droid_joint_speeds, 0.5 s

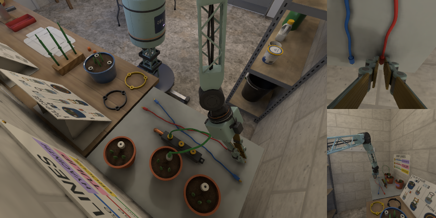R joints 36 66 86 116 22 39, 961 -537 29, 67 -7 -74, 10 100 0, 13. Torso joints 227. Camera 793 -880 734, -31 42 -86, 82 58 -1

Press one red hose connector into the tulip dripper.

[0.01, -0.04, -0.04, -0.44, -0.07, 0.24, 1.00, 0.000]
